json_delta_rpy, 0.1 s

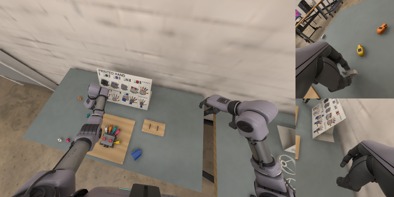R 420 -302 299, 0 0 -100, 71 70 0, 13, tips 15 27 124, 22 66 125, 5 44 74, -11 40 66, -27 38 59. L 445 502 35, 0 0 -100, 71 -71 0, 4, tips 13 -31 124, 21 -58 125, 5 -43 70, -11 -40 62, -27 -38 57. Base. Camera 218 6 843, 39 4 -92, 11 -99 0

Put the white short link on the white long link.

{"left": {"position": {"x": -3.2, "y": -3.4, "z": 11.4}, "rotation": {"roll": -0.4, "pitch": -0.2, "yaw": -4.8}, "grip": 0.00, "middle": {"middle_x": 0.0, "middle_y": -0.1, "middle_z": -1.7}, "ring": {"ring_x": 0.0, "ring_y": 0.0, "ring_z": -1.5}}}
